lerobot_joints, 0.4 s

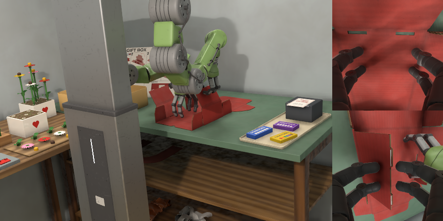R joints -11 -14 51 80 144 144 56, 457 -39 135, 2 34 -94, 6 94 34, 22, tips 18 -19 130, 18 20 131, -18 21 131, -18 -20 131. L joints -15 -9 48 59 139 121 -30, 479 87 17, 0 0 -100, 100 -6 0, 78, tips 18 47 147, 18 -48 146, -18 -47 147, -18 47 147. Torso joints 721. Base. Camera -1070 -1141 629, 72 63 -29, 63 -77 -9
{"right_j1.pos": -10.9, "right_j2.pos": -13.6, "right_j3.pos": 51.3, "right_j4.pos": 79.6, "right_j5.pos": 144.1, "right_j6.pos": 143.9, "right_j7.pos": 56.3, "right_grip.pos": 18, "right_thumb_x.pos": 18.3, "right_thumb_y.pos": -18.6, "right_thumb_z.pos": 130.0, "right_index_x.pos": 18.4, "right_index_y.pos": 19.8, "right_index_z.pos": 130.9, "right_middle_x.pos": -18.4, "right_middle_y.pos": 20.6, "right_middle_z.pos": 130.9, "right_ring_x.pos": -18.4, "right_ring_y.pos": -19.8, "right_ring_z.pos": 130.5, "left_j1.pos": -15.3, "left_j2.pos": -9.2, "left_j3.pos": 48.2, "left_j4.pos": 58.7, "left_j5.pos": 138.9, "left_j6.pos": 120.7, "left_j7.pos": -29.6, "left_grip.pos": 62, "left_thumb_x.pos": 18.5, "left_thumb_y.pos": 46.7, "left_thumb_z.pos": 146.9, "left_index_x.pos": 18.4, "left_index_y.pos": -47.7, "left_index_z.pos": 146.5, "left_middle_x.pos": -18.4, "left_middle_y.pos": -47.1, "left_middle_z.pos": 146.5, "left_ring_x.pos": -18.4, "left_ring_y.pos": 47.3, "left_ring_z.pos": 146.7, "t1.pos": 721.1, "forward.pos": 0.0, "left.pos": 0.0, "turn_left.pos": 0.0}

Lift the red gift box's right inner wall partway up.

{"right_j1.pos": -17.2, "right_j2.pos": -19.1, "right_j3.pos": 69.2, "right_j4.pos": 70.9, "right_j5.pos": 120.1, "right_j6.pos": 157.3, "right_j7.pos": 46.7, "right_grip.pos": 19, "right_thumb_x.pos": 18.3, "right_thumb_y.pos": -19.4, "right_thumb_z.pos": 130.6, "right_index_x.pos": 18.4, "right_index_y.pos": 19.9, "right_index_z.pos": 131.0, "right_middle_x.pos": -18.4, "right_middle_y.pos": 20.4, "right_middle_z.pos": 130.8, "right_ring_x.pos": -18.4, "right_ring_y.pos": -19.7, "right_ring_z.pos": 130.4, "left_j1.pos": -15.3, "left_j2.pos": -9.3, "left_j3.pos": 46.9, "left_j4.pos": 58.9, "left_j5.pos": 140.0, "left_j6.pos": 118.8, "left_j7.pos": -28.3, "left_grip.pos": 50, "left_thumb_x.pos": 18.4, "left_thumb_y.pos": 46.5, "left_thumb_z.pos": 146.8, "left_index_x.pos": 18.4, "left_index_y.pos": -41.2, "left_index_z.pos": 147.5, "left_middle_x.pos": -18.4, "left_middle_y.pos": -43.6, "left_middle_z.pos": 146.8, "left_ring_x.pos": -18.4, "left_ring_y.pos": 47.4, "left_ring_z.pos": 147.0, "t1.pos": 720.2, "forward.pos": 0.1, "left.pos": 0.0, "turn_left.pos": 0.0}
